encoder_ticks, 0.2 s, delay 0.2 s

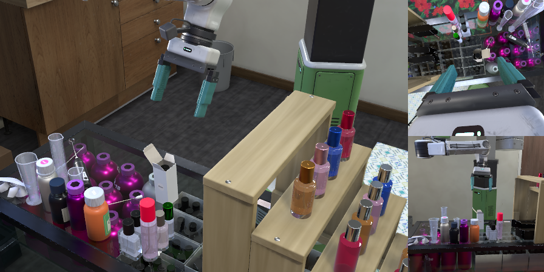R joints -46 82 -89 114 -123 100 94, 296 463 227, 25 36 -90, 88 -47 6, 94. Torso joints 470. Camera 195 1335 711, 5 -84 -54, -100 -6 1
1522,2978,1031,3347,651,3190,3118,94,470

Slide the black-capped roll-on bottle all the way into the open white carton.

done
